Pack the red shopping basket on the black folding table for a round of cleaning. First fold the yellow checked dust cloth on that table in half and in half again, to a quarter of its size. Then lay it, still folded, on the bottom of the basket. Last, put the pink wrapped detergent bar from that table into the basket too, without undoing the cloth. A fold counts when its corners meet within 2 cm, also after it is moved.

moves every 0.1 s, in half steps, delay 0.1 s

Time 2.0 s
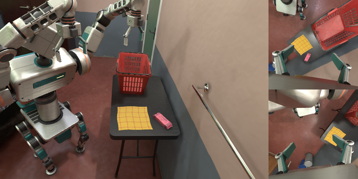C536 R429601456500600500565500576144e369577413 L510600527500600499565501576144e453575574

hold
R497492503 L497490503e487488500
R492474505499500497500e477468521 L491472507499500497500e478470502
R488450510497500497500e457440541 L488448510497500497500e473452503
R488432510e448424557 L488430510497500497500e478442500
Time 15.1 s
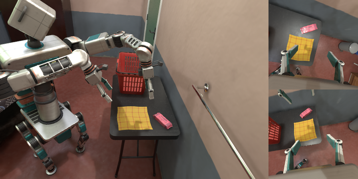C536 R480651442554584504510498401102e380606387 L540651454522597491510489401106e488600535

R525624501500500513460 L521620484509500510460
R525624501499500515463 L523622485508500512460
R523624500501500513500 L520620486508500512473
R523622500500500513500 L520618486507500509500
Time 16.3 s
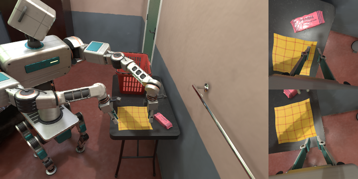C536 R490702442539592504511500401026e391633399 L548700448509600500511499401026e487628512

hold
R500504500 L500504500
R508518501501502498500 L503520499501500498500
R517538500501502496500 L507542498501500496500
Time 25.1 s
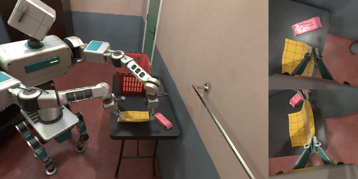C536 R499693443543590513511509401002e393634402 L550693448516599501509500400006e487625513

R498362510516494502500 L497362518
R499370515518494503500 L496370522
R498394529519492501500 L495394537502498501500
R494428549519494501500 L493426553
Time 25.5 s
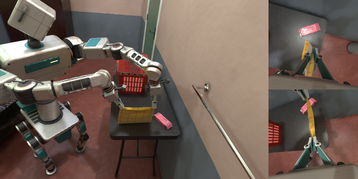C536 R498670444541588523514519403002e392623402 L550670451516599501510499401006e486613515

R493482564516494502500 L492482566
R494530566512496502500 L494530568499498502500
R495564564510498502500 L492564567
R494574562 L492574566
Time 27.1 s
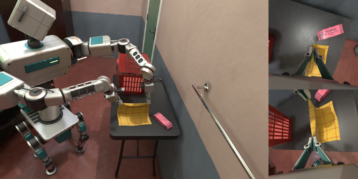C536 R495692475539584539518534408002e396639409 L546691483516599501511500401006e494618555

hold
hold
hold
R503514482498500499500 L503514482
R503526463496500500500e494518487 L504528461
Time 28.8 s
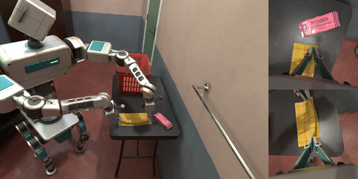C536 R497714454540587528517523404002e393649405 L549714461516599502512500401006e493632529

L501504498
hold
hold
hold
R500500500502498501528 L500500500500500500523
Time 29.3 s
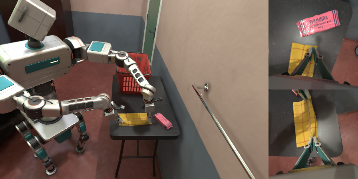C536 R497715453540587527517523404002e393649405 L549716460516599502512500401006e493633528

hold
hold
R500500500500500500500
hold
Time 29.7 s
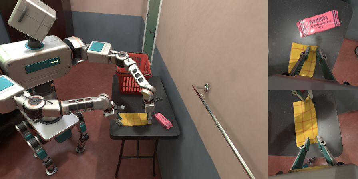C536 R497715453540587529517523404030e393649405 L549716460516599502512500401029e493633528

R500500500
R497492497 L498488499
R490478492 L496468500
R478458485 L489450502500504500504
R463442480 L479442505501512503500
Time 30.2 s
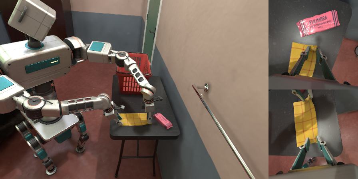C536 R497714453540587528517523404030e392649404 L549714460516599502512500401029e493632528

R447436476497500501500 L476452506501522503510
R431438472494502504500 L479470505503532503500
R418442469491502507500 L481484506502540505517
R409444468491502507500 L481490506502544505500
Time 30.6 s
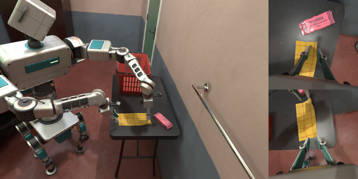C536 R489704449540588527516522404030e388642393 L545705461516599501502501400029e494627533

R408444467490502509500 L480490507502546505513
R405444468492502510500 L479490509503546503500
R407442469490502509500 L478490509503544503506
R407444469490502509500 L478492509502544505500
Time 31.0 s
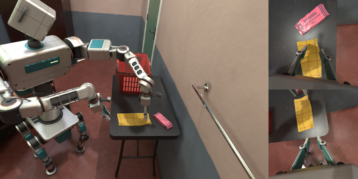C536 R474694443537590521514517402030e380633382 L542704462513599499476502403053e494625537

R408442467490502509500 L478492509504544506507
R406442467492502510500 L478492509504546506500
R406442467492502510500 L478492509503546503507
R406444467492504510500 L478492509503544503500
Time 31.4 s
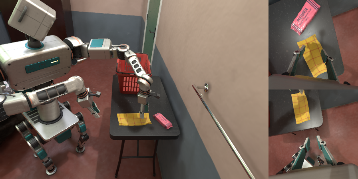C536 R458685438534593516512512401030e371623374 L538702464510599498451503413066e495623540

R407442469490504509500 L479492509502544505506
R407442469490502509500 L480492507502544505500
R407444469490502509500 L481494506502544505507
R406444467489502511500 L483494506503544503500
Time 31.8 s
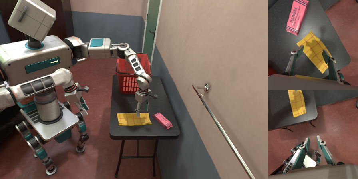C536 R443675433530595510510507401030e362614368 L535701465507600497430503429080e495622543

R405446468488504510500 L483494506503544503506
R406446467485504511500 L485494507503546503500
R403448468487504512500 L485496507504546506507
R402450465490502509500 L485496507504544506500
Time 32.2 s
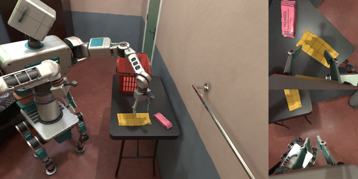C536 R427666427526596503508501400030e352605364 L532700466505600497414503449093e495621544

R404456466493502506500 L479494509504544506500
R406464467496502505500 L467490513503542503500
R416474473496502505500 L463490514501538503500
R433484479496500505500 L470494512501530503500
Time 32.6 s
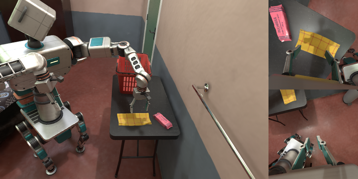C536 R410658421523597498506496400030e339599360 L528699468501600499404501474100e495619545

R456494486496500505500 L483498506501520503500
R478500492
hold
hold
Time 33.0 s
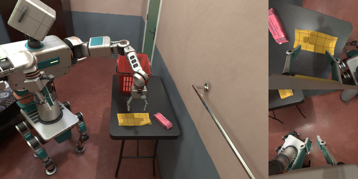C536 R401656418521598496506494400030e331598359 L524698469500600500401500488100e494618548

hold
R500500500
L500504500
L498524499
L494550498
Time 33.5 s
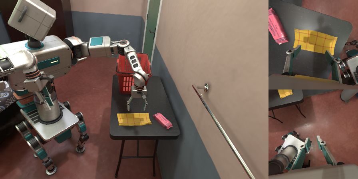C536 R401656418520598496506494400030e331598359 L524698469500600500401500488100e494618547

L493572497
L491580496
L491576495500498500500
L493570495
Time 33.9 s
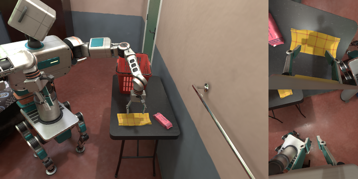C536 R401657418520598496506494400030e331598359 L523708469500600500401500488100e495623546

L497552497
L498534499
L500516500
L497512501
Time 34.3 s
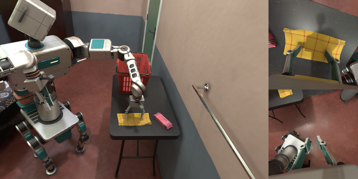C536 R401656418520598496506494400030e331598359 L522718468500600500401500487100e495628545

L500512500
L500514500
L500512500
L500514500
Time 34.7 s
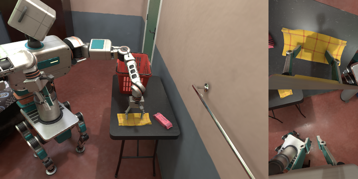C536 R401656418520598496506494400030e331598359 L522719468500600500401500487100e495629545

hold
hold
L499512502502500501490
L499510502
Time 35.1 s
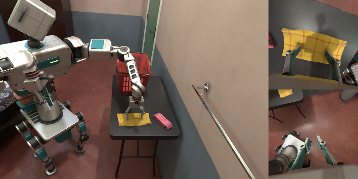C536 R401657418520598496506494400030e331598359 L522720468500600500401500487101e495630544

L499508502500500500490
L499510502500500500490
L499508502500500500490
L499508502502500501490
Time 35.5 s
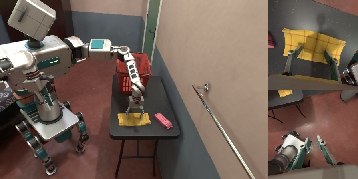C536 R401657418520598496506494400030e331598359 L522719468500600500401500487092e495629545

L499508502502500501490
hold
hold
hold
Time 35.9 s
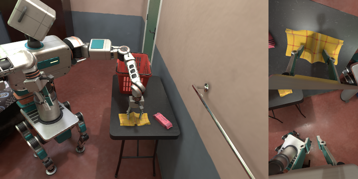C536 R401656418520598496506494400030e331598359 L522719468500600500401500487077e495629544

L500510504500500500490
hold
hold
hold
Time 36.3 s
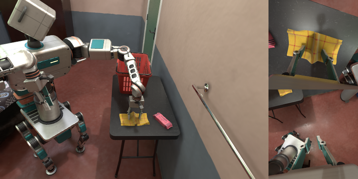C536 R401656418520598496506494400030e331598359 L522718468500600500401500487068e495629545

L499512504502500501491
L499510504
L499512502502500501492
hold
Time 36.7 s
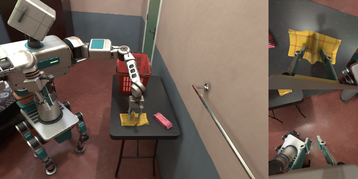C536 R401656418520598496506494400030e331598359 L522718468500600500401500487056e495629545

L501510503
hold
L501512503500500500490
hold
L499510504
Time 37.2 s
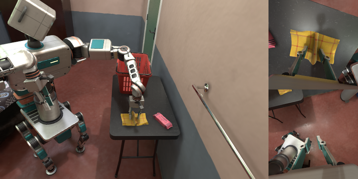C536 R401656418520598496506494400030e331598359 L522718468500600500401500487043e495629544

hold
L499512504502500501493
hold
L499510502502500501492
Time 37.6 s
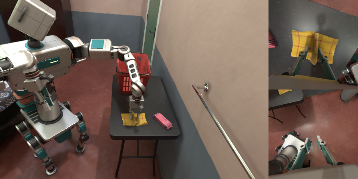C536 R401656418520598496506494400030e331598359 L522718468500600500401500487036e495629545

hold
L499512502
hold
L499512502500500500492
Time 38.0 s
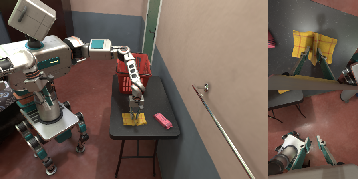C536 R401656418520598496506494400030e331598359 L522718468500600500401500487028e495629544

hold
hold
hold
L499512502502500501492
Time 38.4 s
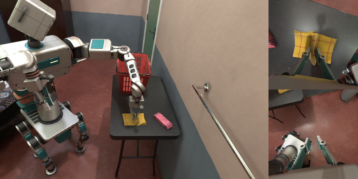C536 R401656418520598496506494400030e331598359 L522718468500600500401500487021e495629545

hold
hold
hold
L501510503499500502493
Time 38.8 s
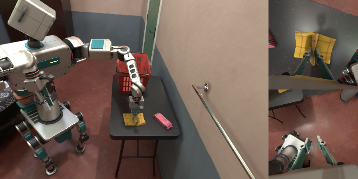C536 R401656418520598496506494400030e331598359 L522718468500600500401500487013e495629544

L501512503499500502493
hold
hold
hold
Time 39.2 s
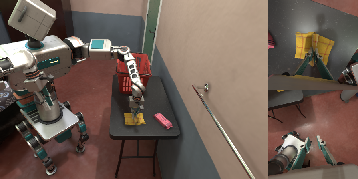C536 R401656418520598496506494400030e331598359 L522719468500600500401500487004e495629544

hold
L499512504
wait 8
L499510504
hold
hold
L499512502
hold
hold
hold
hold
hold
L499510504
hold
hold
hold
hold
L499512502
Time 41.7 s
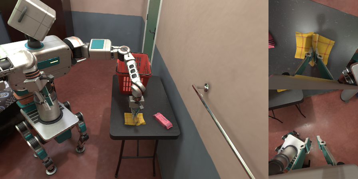C536 R401656418520598496506494400030e331598359 L522719468500600499401500487004e495629545

hold
hold
hold
hold
hold
L499510504
hold
hold
hold
L499512502
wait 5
L499510504
hold
hold
hold
hold
L499512502
hold
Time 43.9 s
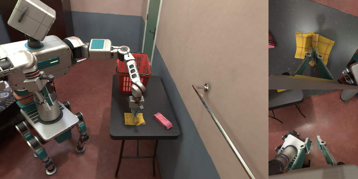C536 R401656418520598496506494400030e331598359 L522719468500600499401500487004e495629545

hold
L499488502
L499474502
L501460503
L499456502
L499468502
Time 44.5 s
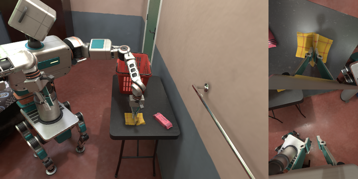C536 R401656418520598496506494400030e331598359 L522715468500600500401500487003e495627545

hold
L500498500
hold
hold
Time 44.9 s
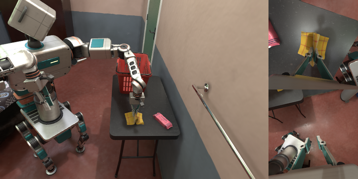C536 R401656418520598496506494400030e331598359 L522711468500600500401500487003e495625546

hold
hold
L492480499
L480458497501502498500
L457432495500502500500
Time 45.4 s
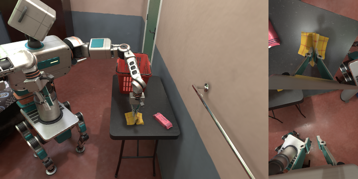C536 R401656418520598496506494400030e331598359 L522711468499600500401499487003e495625546

L432422494499504502500
L407430493500504506500
L388444492500506511500
L375462491501506513500
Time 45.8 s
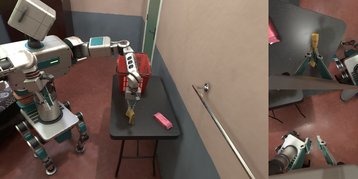C536 R401656418520598496506494400030e331597359 L512699467499600499401499489003e495619549

L371474492499506515500
L368488493500504517500
L368498493498504523500
L371512492498504527500
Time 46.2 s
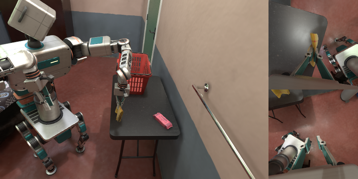C536 R401656418520598496506494400030e331598359 L491693466492600499401492492003e494616550

L377524492497504531500
L398526493498502527500
L422522496498502523500
L454514498
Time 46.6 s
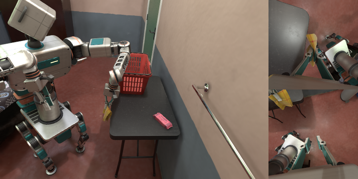C536 R401656418520598496506494400030e331598359 L470696465477597499403477494003e495621549

hold
R500500500
L500500500501500503500
hold
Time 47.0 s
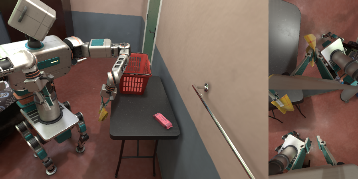C536 R401656418520598496506494400030e331598359 L464698465472596498404472495003e495624549

hold
hold
hold
hold
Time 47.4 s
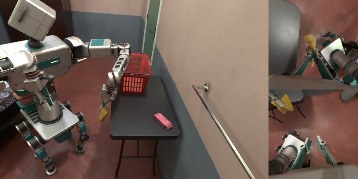C536 R401656418520598496506494400030e331598359 L465698465471596499404471495003e495624549

hold
hold
hold
hold
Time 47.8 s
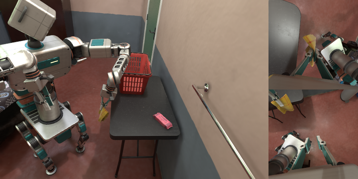C536 R401656418520598496506494400030e331598359 L465698465471596499404471495003e495624549

hold
hold
L506524500499500508500
L513548500499500515500
L527572502498500523500
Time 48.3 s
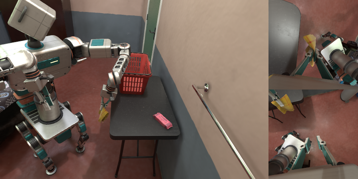C536 R401656418520598496506494400030e331597359 L465699464469595499405469495003e495624549

L540574502497500525500
L559558503497498520500
L573538504499498515500
L583520506498500510500
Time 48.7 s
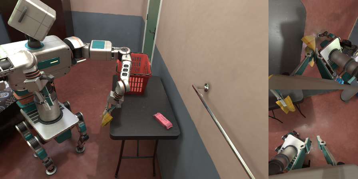C536 R401656418520598496506494400030e331598359 L472711465457590497410457495003e496633549

L585512506500500506500
L583510506499500504500
L581508505
L581508505
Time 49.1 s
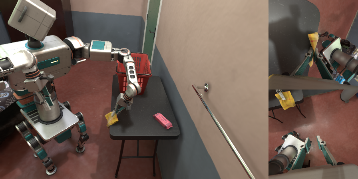C536 R401656418520598496506494400030e331598359 L486713466453588497412453495003e495635547

L581508505
L575506505
L564504505
L542502503
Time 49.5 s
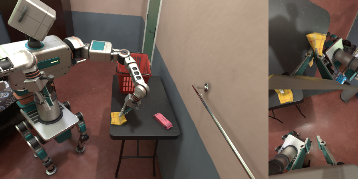C536 R401656418520598496506494400030e331598359 L500714466453588497412452495003e495635543

hold
L506502500
hold
hold
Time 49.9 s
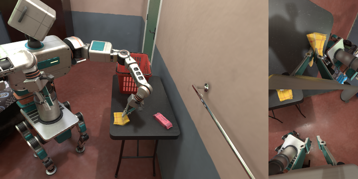C536 R401656418520598496506494400030e331598359 L504714467453588497412453495003e495635541

L500500500
L500500500500500500531
hold
hold
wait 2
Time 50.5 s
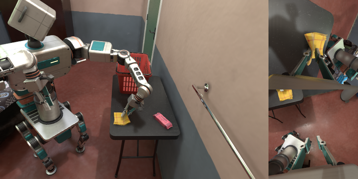C536 R401656418520598496506494400030e331598359 L504714467453588497412453495027e495635541

hold
L508494501500500500503
L523486500
L538476501
